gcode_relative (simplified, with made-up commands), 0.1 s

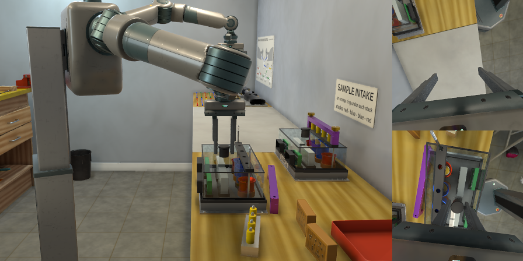R 404 -327 145, 1 0 -100, -92 40 -1, 43. L 750 275 327, 0 0 -100, -89 46 0, 128. Base. Camera -164 -1388 483, 39 89 -22, 92 -40 0

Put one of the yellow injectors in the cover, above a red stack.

T1 G91 G1 X-6.5 Y-6.6 Z15.3 A0.0 B0.0 C0.0 S43.1
